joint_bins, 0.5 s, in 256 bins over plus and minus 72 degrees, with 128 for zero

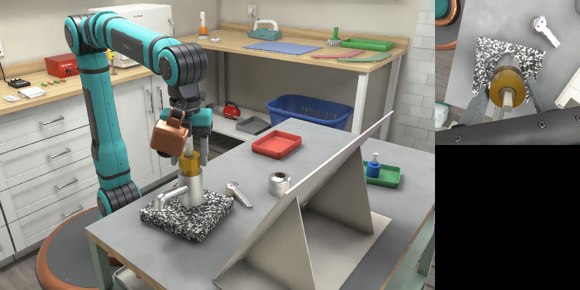R joints 26 -9 105 0 85 44, 511 -215 145, 0 0 -100, 94 35 0, 61. Camera 933 -883 551, -42 80 -43, 89 45 -3

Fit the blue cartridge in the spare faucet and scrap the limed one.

128 128 128 128 128 234 141
